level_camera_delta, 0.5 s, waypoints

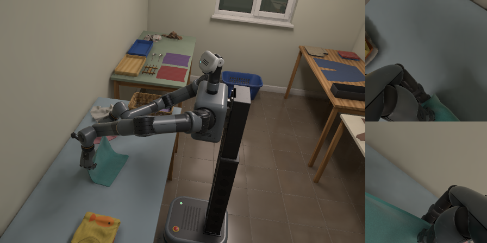R -378 1139 1447, 1 100 2, -99 1 16, 0, tips 16 39 124, 24 52 125, 6 51 126, -13 48 121. L -408 1162 1205, 13 81 57, 16 -58 80, 0, tips 17 -39 124, 24 -51 125, 6 -49 125, -13 -48 121. Base. Camera 2098, 5 57 82, 100 -9 0

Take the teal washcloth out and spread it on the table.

R463546507500500501500t505533485i499482492m500487493r500500500 L462547506500499500500t504470486i498520491m500509495r500499500 B500500500
